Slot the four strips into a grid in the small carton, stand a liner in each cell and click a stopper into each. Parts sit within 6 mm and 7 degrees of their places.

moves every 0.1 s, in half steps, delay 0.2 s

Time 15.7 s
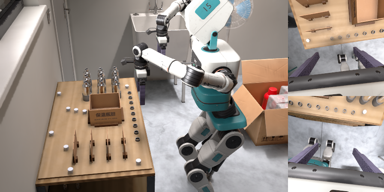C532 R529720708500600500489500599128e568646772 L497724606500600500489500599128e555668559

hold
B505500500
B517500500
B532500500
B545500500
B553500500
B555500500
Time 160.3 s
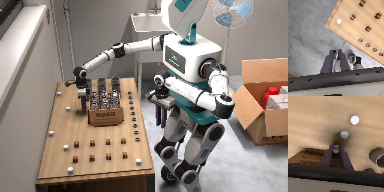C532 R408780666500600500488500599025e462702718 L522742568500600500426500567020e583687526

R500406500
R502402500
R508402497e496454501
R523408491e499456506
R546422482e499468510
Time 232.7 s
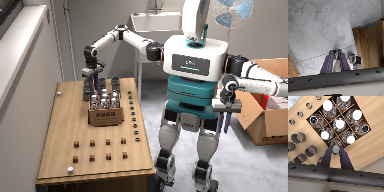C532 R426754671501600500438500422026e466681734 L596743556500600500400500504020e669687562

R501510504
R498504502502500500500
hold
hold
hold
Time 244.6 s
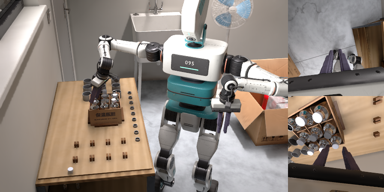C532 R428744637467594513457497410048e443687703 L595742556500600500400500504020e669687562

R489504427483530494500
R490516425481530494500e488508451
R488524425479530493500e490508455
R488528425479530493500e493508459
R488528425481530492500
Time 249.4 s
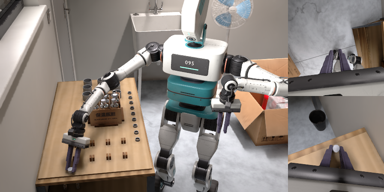C532 R410786536480587454408500539025e455714634 L595742556500600500400500504020e669687562

R500500500e512522498
Re514520496
Re514520496
Re514520496
Re515518494
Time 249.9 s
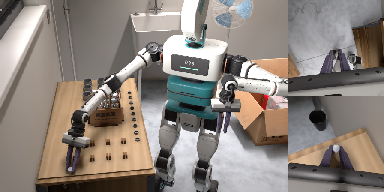C532 R410786536481587454408500539025e458720633 L595743556500600500400500504020e669687562

Re515516494
R500494500e513514494
R500476500
R501452504
R504432516500496500500
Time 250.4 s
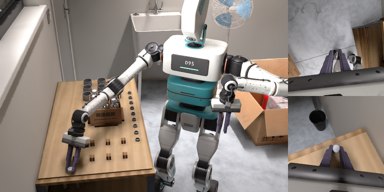C532 R410782536480587454408500539025e461723632 L595742556500600500400500504020e669687562

R510422533500494500500
R519422554500490498500
R525426567500486498500
R525428573500484498500
R526428575502484498500
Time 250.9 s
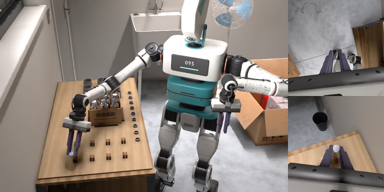C532 R414761549484586452405499531025e453725646 L595742556500600500400500504020e669687562

R526430577502484498500
R528434579500484498500
R531444585500482498500
R532456593502482498500
R533472599502484498500
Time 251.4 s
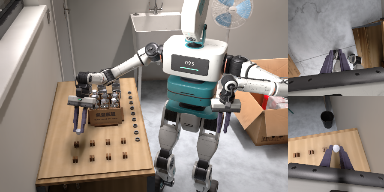C532 R422744571491586450401499517025e446722666 L595742556500600500400500504020e669687562

R533484601502484498500
R535492602502482498500e509494600
R535498602502482498500e523514588
R535502602502484498500e534528578
R535502602502484498500e541538567
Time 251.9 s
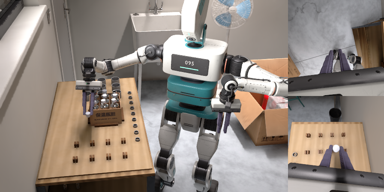C532 R430740596498586449400499504026e448721693 L595742556500600500400500504020e669687562

R534502605502484498500e546540559
R534502605502486498500e549528564
R534502605502486500500e552526562
R536502604502484500500e554532545
R535502602502484498500
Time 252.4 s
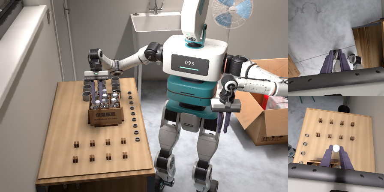C532 R440740627505586450401499489026e461731710 L595742556500600500400500504020e669687562

R533502603502484498500
R534502605502484498500e557508553
R536500604502484498500e562482577
R536500606502484498500e569470582
R533502601500484498500e574468575
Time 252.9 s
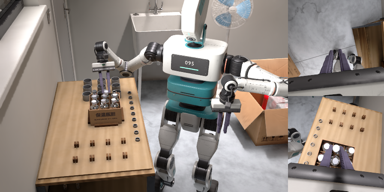C532 R449740652511587451403499476026e477736723 L595742556500600500400500504020e669687562

R530504589500486498500e571468564
R523510572500488498500e563470550
R514522545500490498500e549474536
R507526519500494500500e533480524
R503516506e515488510
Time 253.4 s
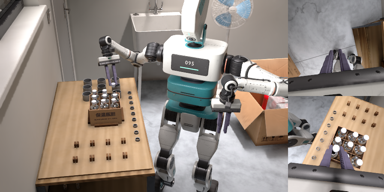C532 R456743674518586453407500464026e495728739 L595742556500600500400500504020e669687562

R500506502
R500502500502500500500
hold
hold
R500510500
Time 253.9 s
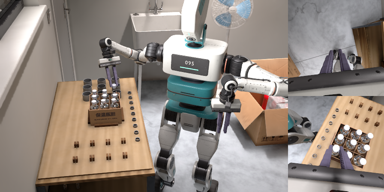C532 R456745674519587454407500463026e497726740 L595742556500600500400500504020e669687562

R500522500
R498530500498500500500
R498532500
R500532500500500500500
R502530500500500498500
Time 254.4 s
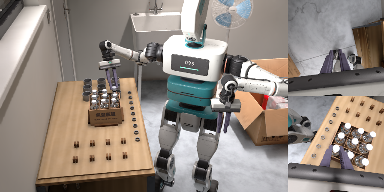C532 R456752674519586453407500463026e500729739 L595742556500600500400500504020e669687562

R502528502
R502534504504500498500
R501536504
R501534504
R500526502
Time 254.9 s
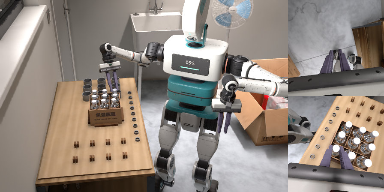C532 R456753674519585451407500462026e502730739 L596743556500600500400500504020e669687562

R498518502506502499500
R498506502504500501500
R500500502
R500498500
R500498500502500502500
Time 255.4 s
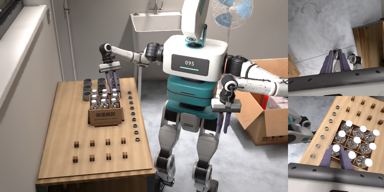C532 R456754674519586453407500463026e501730739 L595743556500600500400500504020e669687562

hold
hold
hold
R500500500500500500522
hold
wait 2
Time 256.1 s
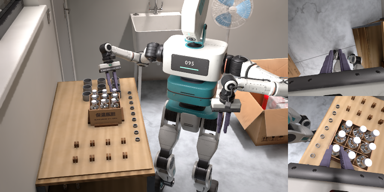C532 R456754674519587454407500463034e501730739 L595742556500600500400500504020e669687562

hold
hold
R500498500
R500482502
R502462502
R513446504
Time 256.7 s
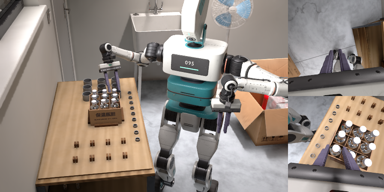C532 R456751675519587454407500463048e501729739 L595742556500600500400500504020e669687562

R529438508
R557446517
R578458524e555486519
R586466525e573478523
R582470524e577474520
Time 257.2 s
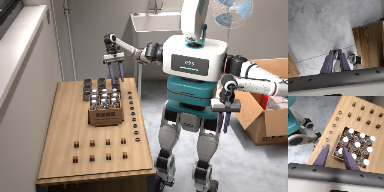C532 R467738678518587454407499463048e505725743 L595742556500600500400500504020e669687562

R561478518e562478514
R540486513e543482509
R521492505
hold
hold
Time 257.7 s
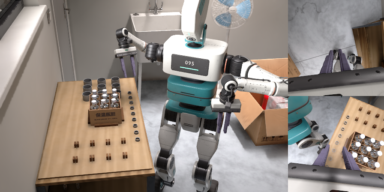C532 R482732682518587454407500463048e519720746 L595742556500600500400500504020e669687562

hold
B500500496
B500500484
B500500468
R500500502 L498500500 B500500452
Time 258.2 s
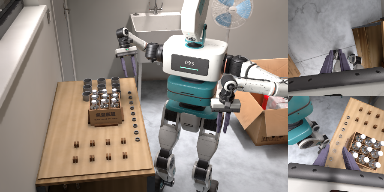C532 R482732685517587453406500466048e520720747 L592742555500600500400500507020e667687561

B500500441
R500500502500502500500 L498500500 B500500435
B500500434
B500500438
B500500447
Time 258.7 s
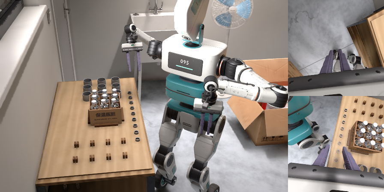C532 R489732704507587450401500487048e541720757 L569742554500600500404500528020e642687543

B500500459
B500500475
R500500498 L502500500
R500500498500498500500
hold
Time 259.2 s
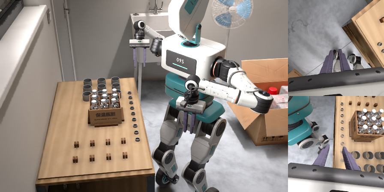C532 R495732715500586450400500500048e553720761 L555742556500600500408500540020e626687535

hold
hold
R495502489500492502497
R489504477500484502497
R481506464502476504500
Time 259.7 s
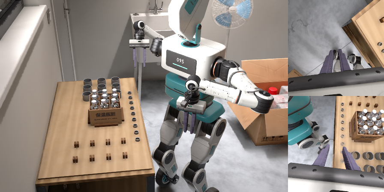C532 R495732714501586450400499496048e552720761 L555742556500600500408500540020e626687536

R476506453503470506500
R475508445503466506500
R473508445503464506500
R473508445501462506500
R473508445501462506500e391502500
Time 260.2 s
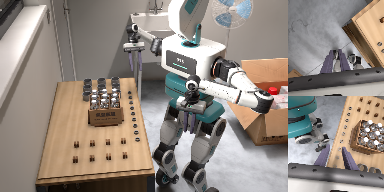C532 R488734700513588455407496464045e531717768 L555742556500600500408500540020e626687536

R471508445501464506500e390498492
R471508445503466508500e398480491
R471508447503464508500e399480483
R471508447501464506500e402478474
R471508445501464506500
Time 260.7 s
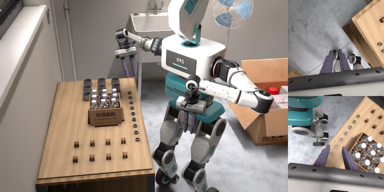C532 R480737685523590464426493434045e502713766 L555742556500600500408500540020e626687536

R471508445501464506500
R471508447501464506500e416454460
R469508447501464508500
R469508447501464508500
R471508445501464506500
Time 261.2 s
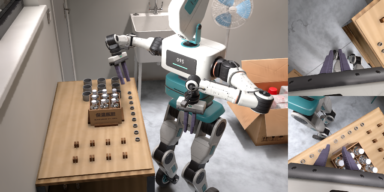C532 R473739672529592474450491414045e477700756 L555742556500600500408500540020e626687536

R471508445501464506500
R469508447501464506500
R469508447501464506500
R469508447501464506500e460428422
R469508449501466506500e468432419
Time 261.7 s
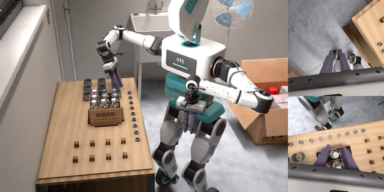C532 R464741657531594487484492402045e460680739 L555742556500600500408500540020e626687536

R470506453501468506500e474450425
R479506464501476504500e485464443
R487504475501484504500
R493500489
hold
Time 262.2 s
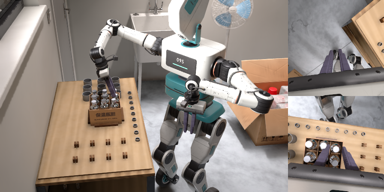C532 R458743646529596497511494401045e454667721 L555743556500600500408500540020e626687536

R498500500498500500500
hold
hold
R500516500e502492500
R500530500498500500500e501492496
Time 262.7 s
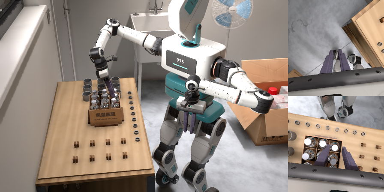C532 R457743646529596497512493401045e454667720 L555742556500600500408500540020e626687536

R500534500e500498498
R500532500
R500530502
R500526500
R500514500e499496496
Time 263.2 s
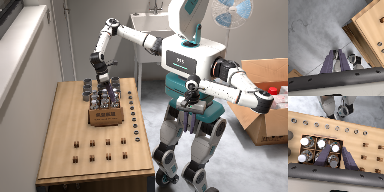C532 R457752646529596496512492401045e453667719 L555742556500600500408500540020e626687536

hold
hold
hold
R498500500500500500460
R500500500500500500460
R500500500500500500460
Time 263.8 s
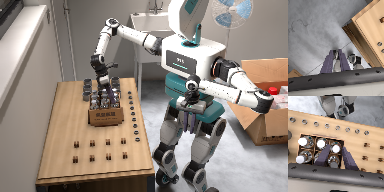C532 R457753646529596496512492401045e453666718 L555742556500600500408500540020e626687536

R500500500500500500460
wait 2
R500498500
R500492498
R500488498
R500490498500500502500
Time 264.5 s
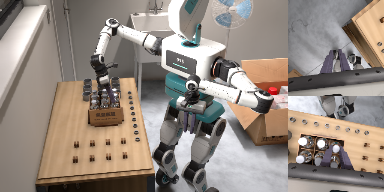C532 R457753646529596496512492401026e453666719 L555742556500600500408500540020e626687536

R502496498502500504500
R504498498505500505500
R506500497505500505500
R506500497503500506500
R504500499502500504500
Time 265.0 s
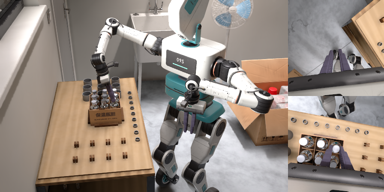C532 R457751645526597498512495401026e454664717 L555742556500600500408500540020e626687536

R504498498502500504500
R504498498503500506500
R504498498503500506500
R504500498504500503500
hold
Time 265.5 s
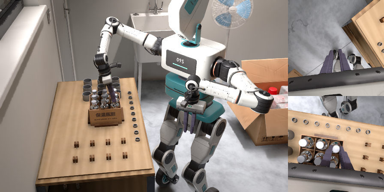C532 R459751645521598501512499401026e454662715 L555742556500600500408500540020e626687536

hold
R500502500
R500504500
R500506500
R500506500
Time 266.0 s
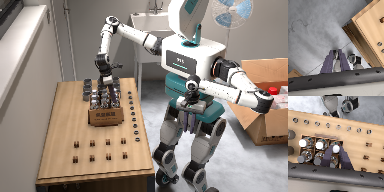C532 R459752644520598502512500401026e454661713 L555742556500600500408500540020e626687536

R500506500
R500506502
hold
hold
hold
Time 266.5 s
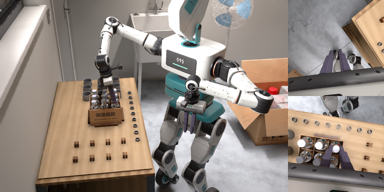C532 R459753644520598502512500401026e453662713 L555742556500600500408500540020e626687536

R500502500500500500521
hold
hold
hold
hold
hold
